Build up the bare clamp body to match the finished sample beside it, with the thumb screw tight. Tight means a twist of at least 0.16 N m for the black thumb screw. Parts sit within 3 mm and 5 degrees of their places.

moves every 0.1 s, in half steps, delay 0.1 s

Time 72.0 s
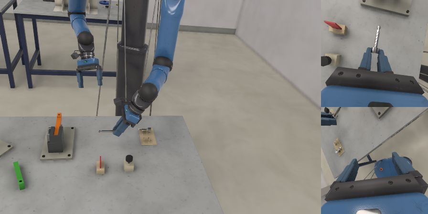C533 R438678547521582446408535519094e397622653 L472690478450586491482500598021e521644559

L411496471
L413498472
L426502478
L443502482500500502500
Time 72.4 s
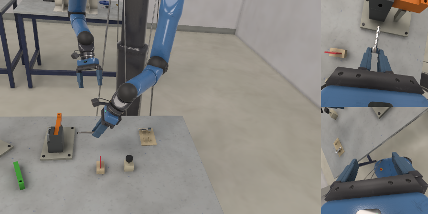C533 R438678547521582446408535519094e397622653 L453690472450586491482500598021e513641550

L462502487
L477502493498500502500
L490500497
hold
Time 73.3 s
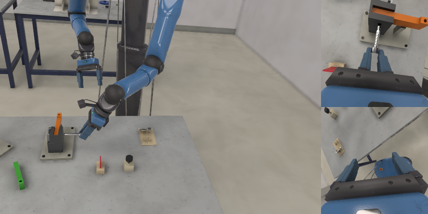C533 R438678547521582446408535519094e397622653 L445691469449585491482500598021e510639546

L490498499
L490500499500500498500
L490498497
L490498497
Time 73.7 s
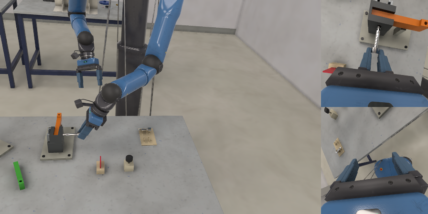C533 R438678547521582446408535518094e397622653 L443690469452587491481500598021e509639545

L488500498
L490500497
L490498497
L490500499
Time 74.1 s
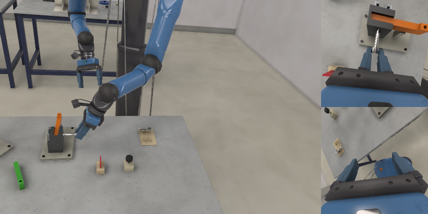C533 R438678547521582446408535519094e397622653 L440690469451587491482500598021e507638544

L490500499
L490500497
L490498497
L490498497
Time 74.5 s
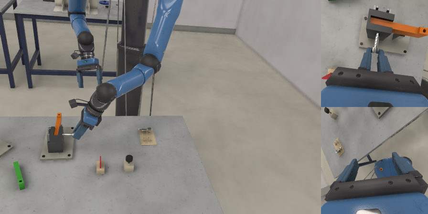C533 R438678547521582446408535519094e397622653 L438690468451587491482500598021e506637543

L490500497
L490500499
L490500499
L490498497
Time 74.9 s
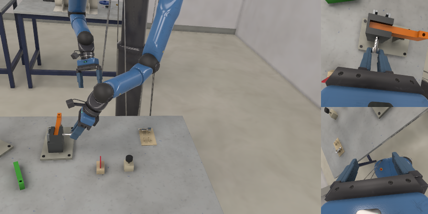C533 R438678547521582446408535518094e397622653 L435690468451587491481500598021e505636542

L490498497
L490500497
L490500497
L490500497
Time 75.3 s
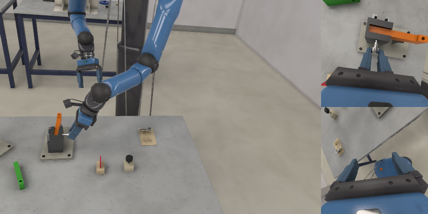C533 R438678547521582446408535519094e397622653 L433690467451587491482500598021e503636541

L490498497
L490500497
L490500497
L490498497
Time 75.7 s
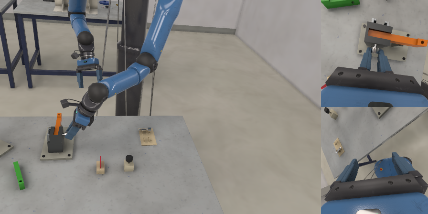C533 R438678547521582446408535519094e397622653 L431690467451587491482500598021e502635540

L490498497
L490500499
hold
L498500500
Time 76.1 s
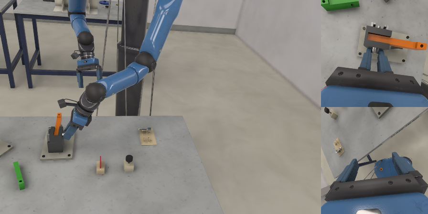C533 R438678547521582446408535518094e397622653 L429690467452587491482500598021e501634539

hold
hold
L498500500500500500517
hold
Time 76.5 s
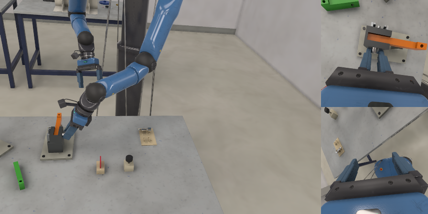C533 R438678547521582446408535518094e397622653 L429690467452587491482500598021e501634539

hold
hold
hold
hold
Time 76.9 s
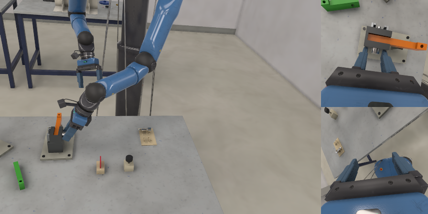C533 R438678547521582446408535519094e397622653 L429690467452587491482500598038e501634539

L500498502
L504494501
L512488500
L522482497500500502500
L535474491501500504503
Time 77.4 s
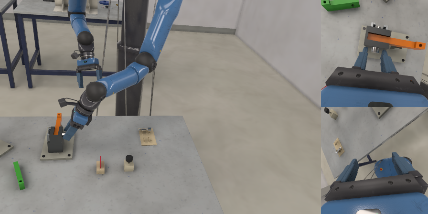C533 R438678547521582446408535519094e397622653 L432688467451587491482500598038e503635540

L550470483501502504500
L563474473499502504506
L573480463499502506500
L578490456499502508500
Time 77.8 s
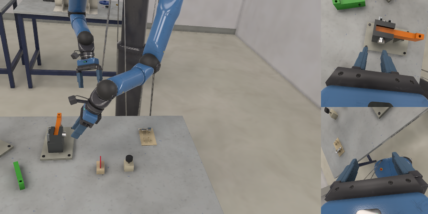C533 R438678547521582446408535518094e397622653 L443683462448585491483500598044e509636539

L582496452499502508503
L582504452499502508504
L578512452499500508500
L567516458499500506500
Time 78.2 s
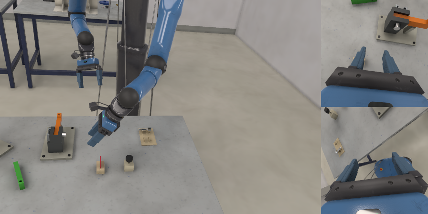C533 R438678547521582446408535518094e397622653 L463683450442581491484499599048e515634534

L553518464499502504500
L536516472499502504500
L522512483
L511508490
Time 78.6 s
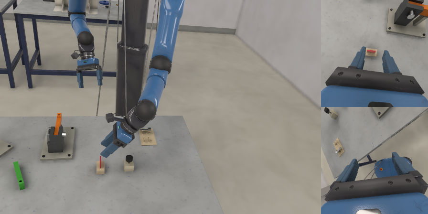C533 R438678547521582446408535519094e397622653 L471686445439579491485499599048e519632528

hold
hold
L500500502
hold
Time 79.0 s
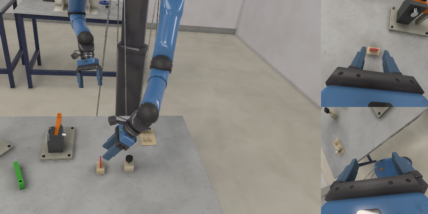C533 R438678547521582446408535518094e397622653 L472687444439579491485500599048e519631528

L498504500500498502500
L494508501
L490516499500498500500
L484524498498496500500
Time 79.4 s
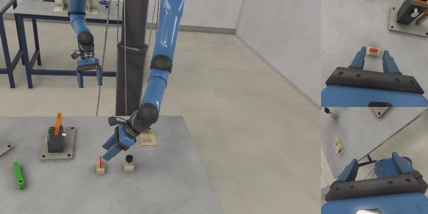C533 R438678547521582446408535519094e397622653 L471689444439578490484499599048e518631528

L479530497
L479532497500498500500
L481526497
L488516498
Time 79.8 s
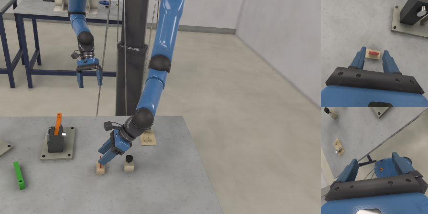C533 R438678547521582446408535519094e397622653 L467695443439578489482500598048e516630526

L494508499
hold
hold
L502500502500500500460
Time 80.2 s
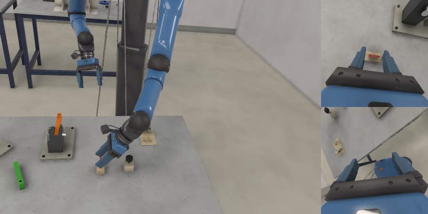C533 R438678547521582446408535518094e397622653 L466697443439578489482500598048e516629525

L500500502500500500460
L500500500500500500460
L500500500500500500462
hold
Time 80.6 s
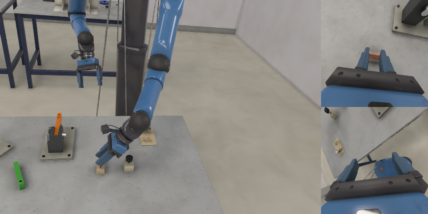C533 R438678547521582446408535519094e397622653 L466697443439578489482500598029e516629525

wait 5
L500496500
L500490500
L500482500
L498474500
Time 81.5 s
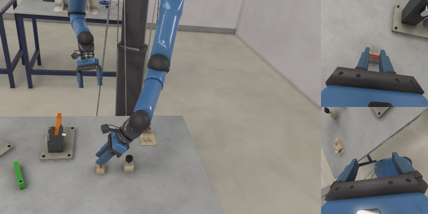C533 R438678547521582447408535519094e397622653 L466696443439578489482500598029e516630526

L490464503
L479454509
L462446516
L448446520
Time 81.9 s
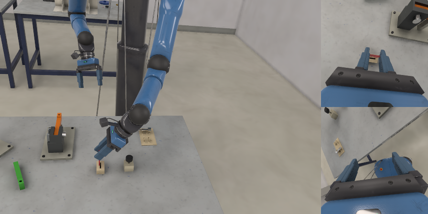C533 R438678547521582447408535519094e397622653 L463687444439578489482500598029e515632529

L435446526
L423448529
L416454533
L414460535
